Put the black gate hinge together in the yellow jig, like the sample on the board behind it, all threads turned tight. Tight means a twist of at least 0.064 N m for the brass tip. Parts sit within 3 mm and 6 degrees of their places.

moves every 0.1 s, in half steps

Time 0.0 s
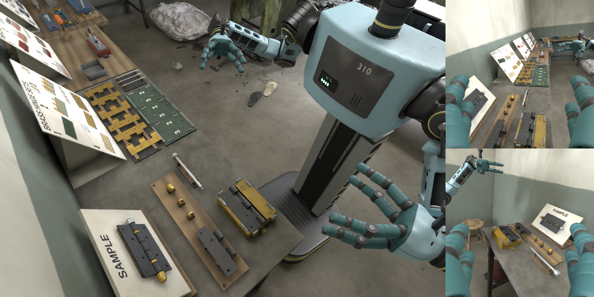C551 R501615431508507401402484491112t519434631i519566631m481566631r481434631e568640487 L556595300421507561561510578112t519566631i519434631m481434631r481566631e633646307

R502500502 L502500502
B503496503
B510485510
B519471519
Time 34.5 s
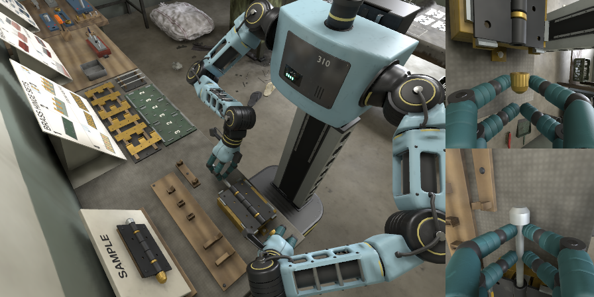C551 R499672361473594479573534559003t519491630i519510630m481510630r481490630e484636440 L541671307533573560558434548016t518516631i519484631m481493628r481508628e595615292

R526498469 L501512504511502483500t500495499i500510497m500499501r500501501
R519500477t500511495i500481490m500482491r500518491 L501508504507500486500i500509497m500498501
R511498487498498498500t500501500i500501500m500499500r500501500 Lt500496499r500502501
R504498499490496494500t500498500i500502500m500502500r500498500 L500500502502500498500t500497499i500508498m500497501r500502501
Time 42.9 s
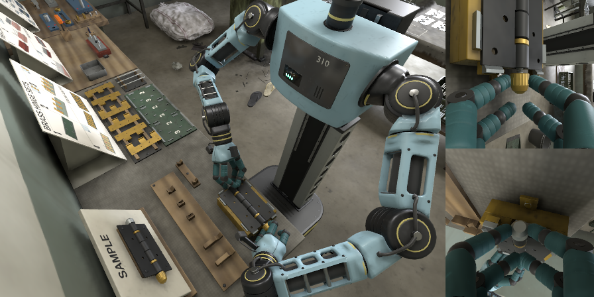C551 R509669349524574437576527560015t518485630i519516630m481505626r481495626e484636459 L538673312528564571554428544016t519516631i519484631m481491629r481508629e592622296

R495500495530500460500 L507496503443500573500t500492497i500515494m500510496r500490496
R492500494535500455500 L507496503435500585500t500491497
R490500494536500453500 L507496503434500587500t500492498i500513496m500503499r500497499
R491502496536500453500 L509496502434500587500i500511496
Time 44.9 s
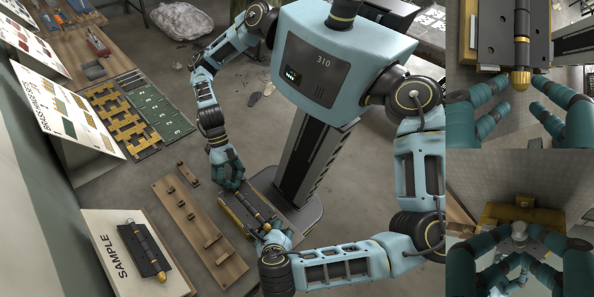C551 R509669348527575439577522560015t518485630i519515630m481505626r481495626e483635456 L538673312521571568560436548022t519519631i519481631m481481631r481519631e602620294

R508500506476498528500 L498500502540502444500t500495500i500505500m500505500r500495500
R505500503490500510500 L500500502514502478500t500497499i500505499m500505499r500495499
R500500500505500493500 L503498503486500511500t500490496i500516494m500515494r500485494
R498500498519500475500 L507498503461500546500t500484493i500525488m500523488r500477488
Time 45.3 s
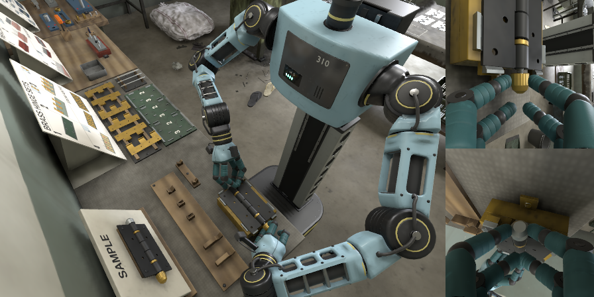C551 R509669349524573436575528560015t518485630i519515630m481505626r481495626e484636460 L537673312528563572554427543015t519515630i519484631m481492628r481508628e592622296

R495500495529500465500 L509498502446500568500t500486494i500523489m500518491r500482491e628460467
R493500495535500457500 L509498502436500580500t500489495i500520491m500509495r500491495e646452475
R492500494537500455500 L509498504433500585500t499490496i500518492m500507496r500493496e651440486
R490502494536500453500 L509498504434500587500i500517493m500506497r500494497
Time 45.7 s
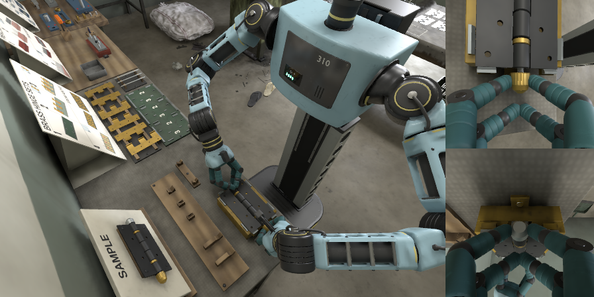C551 R508669348542577451578497562015t518485630i519515630m481505626r481495626e481634452 L537673312493590542576477561015t519516630i519485630m481494627r481506627e614615292

R491502496536500453500 L509500504434500587500m500507497r500493497
R493504495535500455500 L509500502435500585500t500488496i500518492m500508496r500491496
R493504495535500455500 L508502500436500580500m500509496
R495504495530500462500 L509500502447502572500
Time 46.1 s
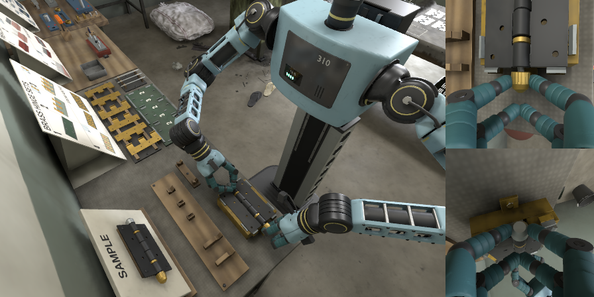C551 R508669347561571466573465558015t518485630i519515630m481505626r481495626e481634443 L537673311449586506572538559015t519516630i519485630m481494627r481506627e635602295

R495504497525500468500 L507500505456504559500t499488496
R498504498516500480500 L505500505472504539500i500517493m500508496r500492496
hold
Lt500490496i500516493m500507496r500493496
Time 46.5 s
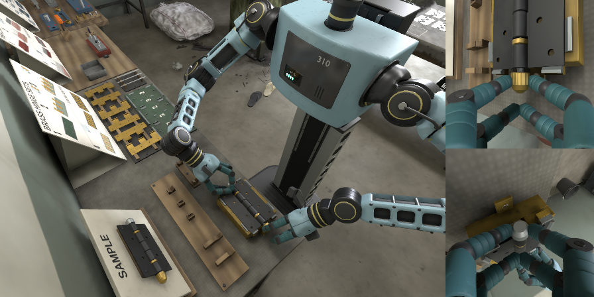C551 R507669347569567473568451555015t518485630i519516630m481505626r481495626e482633437 L537673312432573495562561550015t519516630i519485630m481494627r481506627e640598297

Ri499466479 Lm500506497r500494497
Lt500491497i500515494
Ri499466479
R503500503498500502500i499466479 L502500500503500495500t500494498i500509497m500503499r500497499
R503500503492500510500i499466479 L502498500512500483500t500499500i500502500m500501500r500499500
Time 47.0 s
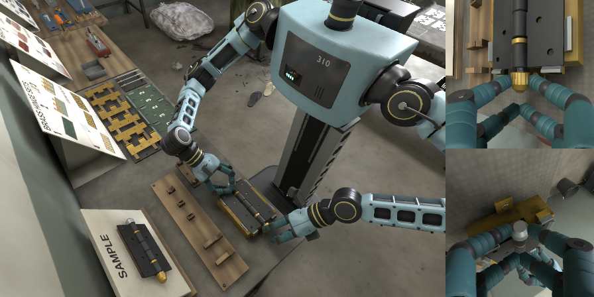C551 R507669347569567473569452555015t518485630i519515630m481505626r481495626e482633437 L537673312433574495562560550016t519516630i519484631m481494627r481506627e640598297

R505500505486500518500i499466479 L501498496525498466500t500502500i500498500m500498500r500502500
R508498506478500530500i499466479 L499500496541498446500t500504500i500496500m500496500r500504500
R508498508472500537500i499466479 L496500499554500432500
R510498508469500542500i499466479 L493496504563502424500
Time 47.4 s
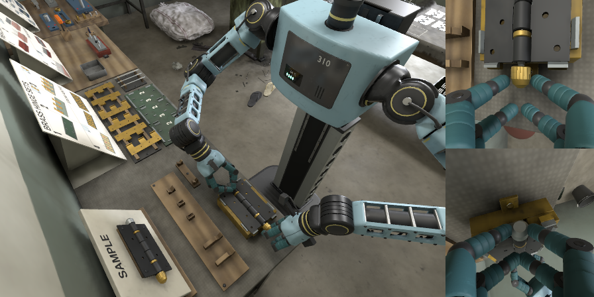C551 R508669347559573465574468559015t518485630i519515630m481505626r481495626e481634443 L538674310453588509573532560022t519520630i519481631m481491628r481509628e636602295

R510500510465500543500i499466479 L494492508568504419500m500492502r500508502
R510500510465500543500i499466479 L493492506567502417500t499501500i500499500m500491502r500509502
R510500510465500543500i499466479 L493494506567502417500i500499500m500492502r500508502
R510502510465500543500i499466479 L493496504565502417500m500495502r500505502
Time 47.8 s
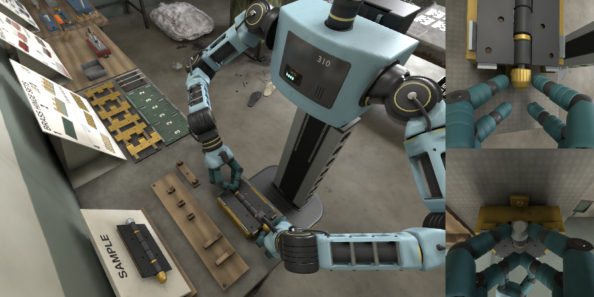C551 R509669348537577448578504562015t518485630i519515630m481505626r481495626e481634452 L538674311501586550572465559025t518521631i519480631m481482630r481518630e616615292

R510502510467500542500i499466479 L495498503562502420500t500496501i500504501m500501502r500499502
R510502508471498535500i499466479 L495498505552502433500i500504500
R508500506479498525500i499466479 L497498505536502453500t500496500i500505500m500504500r500496500e406508517
R505500503493500506500i499466479 L499498504509502486500t500497498i500505498m500505498r500495498
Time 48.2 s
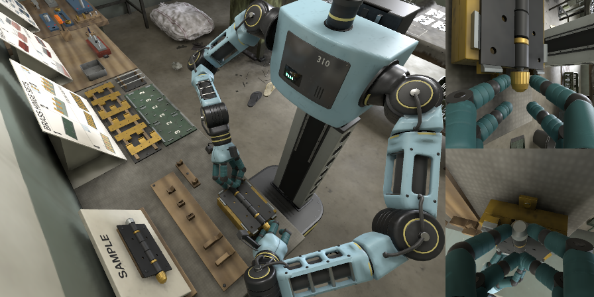C551 R509669349524574437575527560015t518485630i519515630m481505626r481495626e483635459 L538673312527564572554428543019t518518631i519482631m481483631r481517631e594621295

R500500500508500490500i499466479 L503498503484500518500t500491496i500515494m500514494r500486494
R497500497520500473500i499466479 L507496503460500550500t500486494i500523489m500521490r500479490
R495500495528500463500i499466479 L507496505446500570500t500485494i500525488m500519490r500480490
R492500494531500458500i499466479 L507496503438500580500i500523488m500512493r500487493
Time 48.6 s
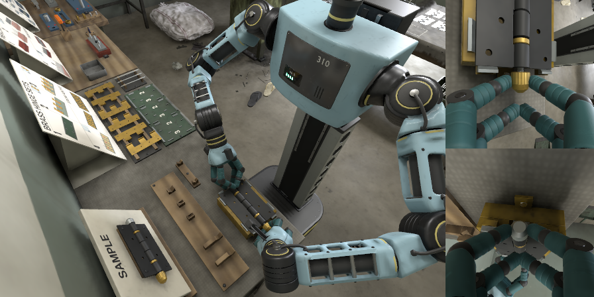C551 R509669348534576445578510562015t518485630i519515630m481505626r481495626e482634455 L538673312509583556570455556015t519516630i519485630m481494627r481505627e605617292

R493502495535500455500i499466479 L507496505437500582500t500487494i500522489m500511494r500489494
R493502495535500455500i498466479 L507496505437500582500t500487495i500521491m500510495r500490495
R493502495535500455500i498466479 L507498505437500582500i500520491
R493504495533500456500i498466479 L509498504437500582500i500521490m500511494r500489494
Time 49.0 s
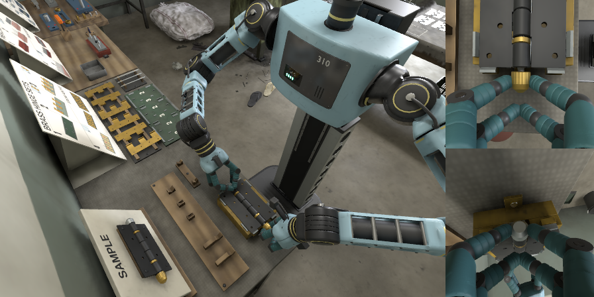C551 R508669347551575458577481561015t518485630i519515630m481505626r481495626e480633447 L537674312472593525577507563015t519516630i519485630m481494627r481506627e628607292

R493504495533500458500i498466479 L509500504440502579500
R495504497529500465500i498466479 L507498505450504567500
R498504498521500475500i498466479 L506498507466504549500t500490497i500515494m500508496r500492496
R500502502506500492500i498466479 L503498505489502517500t500497499i500505499m500502499r500498499
